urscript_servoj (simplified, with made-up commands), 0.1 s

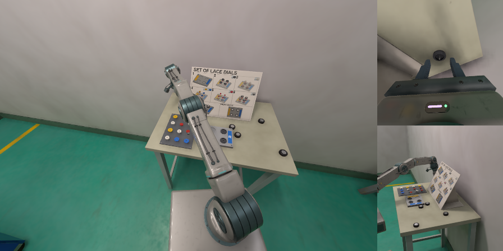R joints -20 66 -11 29 -8 74 61, 798 164 35, 25 -24 -94, 68 73 0, 50. Torso joints 422. Base. Camera 2 147 582, 67 -3 -74, -4 -100 0
servoj([-0.3537, 1.1599, -0.1833, 0.5106, -0.1445, 1.2989, 1.0713])
rq_move(140)
set_torso([0.422])
set_base([0.000, 0.000, 0.0000])

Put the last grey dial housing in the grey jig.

servoj([-0.3522, 1.1619, -0.1840, 0.5346, -0.1448, 1.2722, 1.0738])
set_base([0.000, 0.000, 0.0003])
